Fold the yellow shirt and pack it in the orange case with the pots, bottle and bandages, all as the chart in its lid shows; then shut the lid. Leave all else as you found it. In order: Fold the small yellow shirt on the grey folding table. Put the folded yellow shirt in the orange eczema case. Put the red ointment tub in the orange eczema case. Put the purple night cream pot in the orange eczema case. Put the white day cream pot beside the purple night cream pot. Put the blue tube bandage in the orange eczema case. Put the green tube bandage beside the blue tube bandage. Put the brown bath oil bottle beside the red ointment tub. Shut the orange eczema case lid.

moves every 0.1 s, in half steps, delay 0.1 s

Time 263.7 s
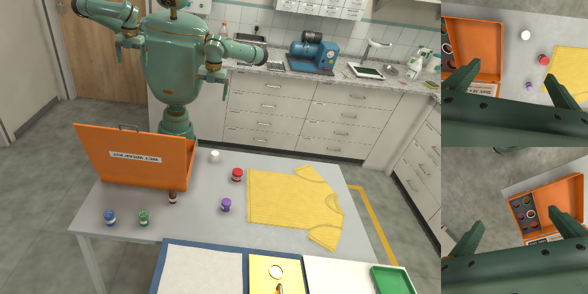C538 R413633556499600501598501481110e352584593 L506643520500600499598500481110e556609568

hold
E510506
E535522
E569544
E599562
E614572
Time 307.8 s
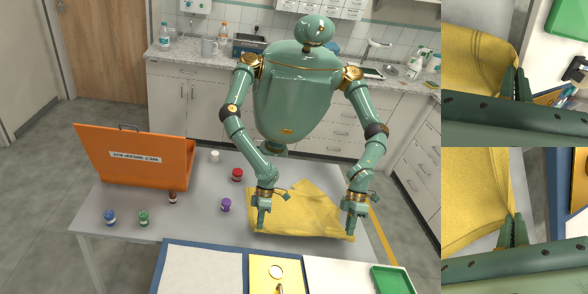C538 R564725414498587450496450414003e527649497 L644706402498585447496447415004e684652492

R499530484500496500500 L499538518504496502500
R497524486500496500500 L499532524504496500500
R500514494500496500500 L499518528504496500500
R500504502502496500500 L500506536508498500500
R498498506504496500500 L500498542512498499500
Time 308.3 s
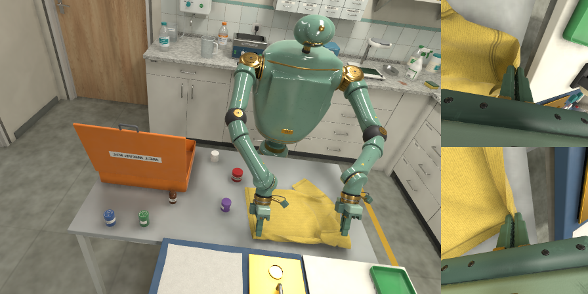C538 R563731411499587451499451413003e534653497 L644714408499587450499450413004e684656494

R498496510506496500500 L498494546514496499500
R499496512508496500500 L496494548516496499500
R499496512508498500500 L496498548518496501500
R499498512508498500500 L496500546516496501500
R499500512508496500500 L498504546516498499500e514496503
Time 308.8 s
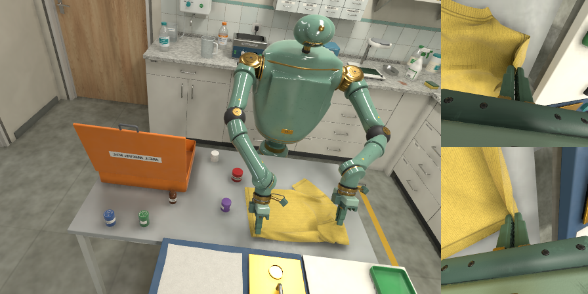C538 R563730414501590456501456410003e532652497 L643713420500593462502462407004e689656496

R499500512508496500500 L498510548516498499500e512498503
R501500512508496500500 L496514546514496501500e510504506
R501500512508496502500 L498518544514496501500
R499500512508498502500 L498522542514498499500
R498500510508498500500 L498522540514500499500
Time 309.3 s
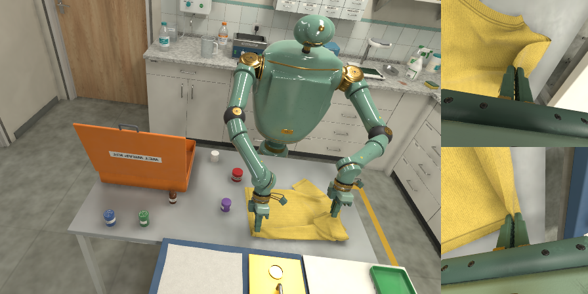C538 R563731417502593463504463407003e532651497 L642716431501596473505473404004e693657497

R498500510508500500500 L498522536512500499500
R500502510506500500500 L497524532512498501500
R498502508506498502500 L497530530510498502500
R498504508506498502500 L497532528510500502500
R500504508506500500500 L497534526510502500500
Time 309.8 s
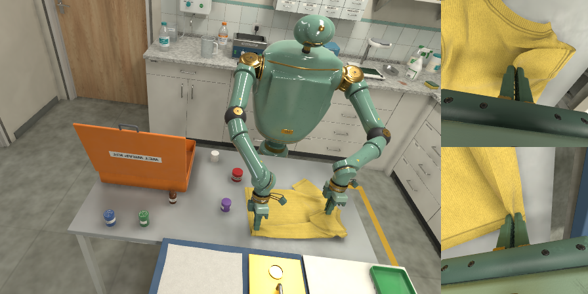C538 R562731419502595470506470405003e533651497 L642725441501599485506485401004e693660499

R498504508 L499536524510500500500
R498504506504500500500 L499530516506500500500
L498520510504500502500
L500510506
hold
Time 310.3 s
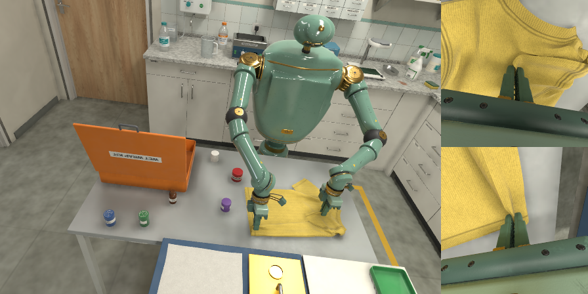C538 R562733420502596473505473404003e534651496 L641732445500600491505491401004e691663500

hold
hold
L502500504
L504500510
L507500518
L507500524
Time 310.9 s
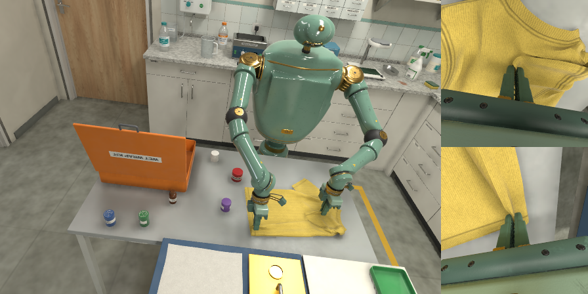C538 R562733420502596473505473404003e534651496 L642733447500600491506491401004e692664501

L507502526
L509502526
L505500520
L505500512
L502500506
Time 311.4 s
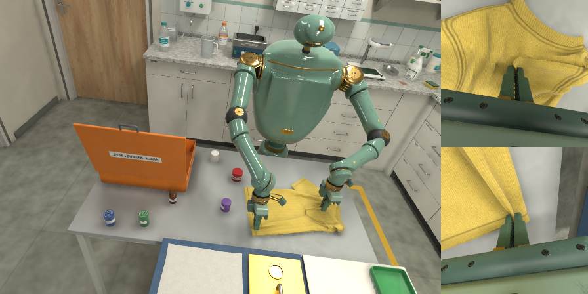C538 R562733420502596473505473404003e534651496 L643733452500600491505491401004e697664503

hold
hold
R498496506500502500518 L500494508500500500518
R499494512500502500528 L501490514500500500527
R501490514 L501488514
R503488512500498502505 L500488510500500498506
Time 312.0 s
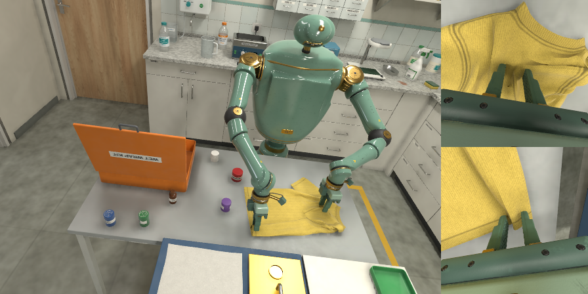C538 R562732421502596473504473404032e532651497 L644732454500600491505491401031e699664504

R500486510 L500484508
R500486510500500500505 L500482506500500500505
R500482508 L500482506
R500482506 L500484504
R502488504 L500490502
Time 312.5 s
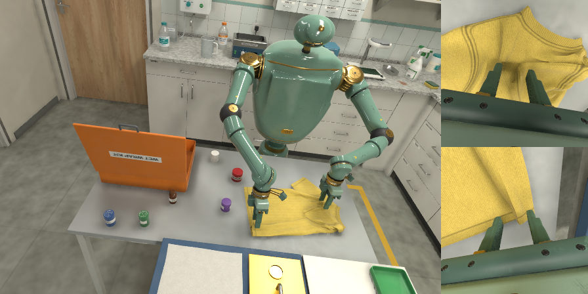C538 R562728424501596473505473404042e527648497 L644728456500600491505491401042e701663504

R500496502
hold
hold
R500482506 L500480504
R501460512 L500458510
R499438522 L499436518
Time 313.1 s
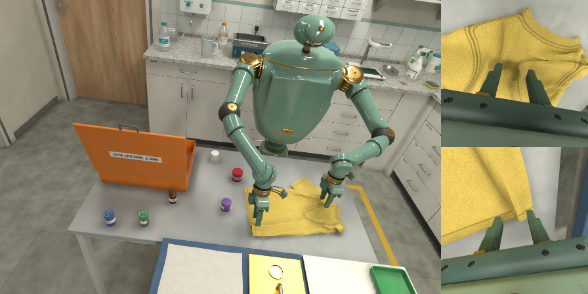C538 R562726425501596473505473404042e525646497 L644726457500600491506491401042e702661504

R497432534 L495428528
R498450544 L494448536502500500500
R498478552504500500500 L492478544
R499494560508500500500 L490494552504500500500
R499500570512500499500 L487498561506500500500
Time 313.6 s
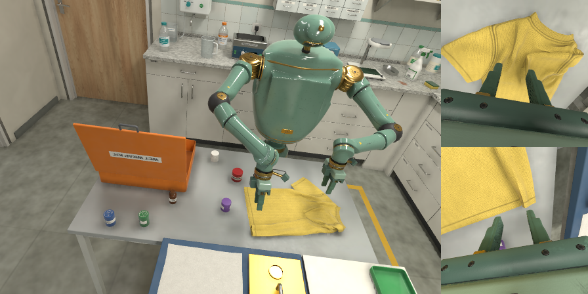C538 R562713433501596473505473404042e514638499 L643712463500600491506491401042e706655503

R497502582516500501500 L483500571506498500500
R496502590520502501500 L479502579506498500500
R496500600524502501500 L478502585508498500500
R498500604526502501500 L476504589510496500500
R498502586522500501500 L479504575508498500500
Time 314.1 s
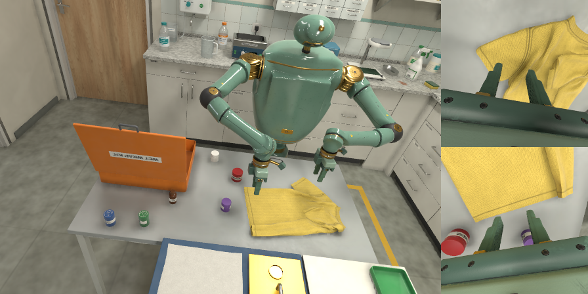C538 R561713457501599488504488401042e505635504 L637712484500600496507496400042e707656504

R499502560516500501500 L486502551506498500500
R499500532510500500500 L491502526
R501500512
R500500502 L500500502
hold
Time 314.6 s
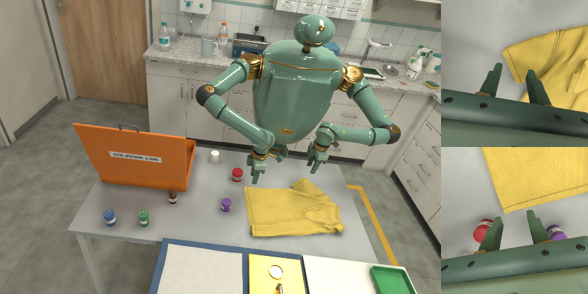C538 R560713471500600500504500400042e501635506 L634713496500600500509500400042e705657503

hold
hold
hold
L500500498
hold
hold
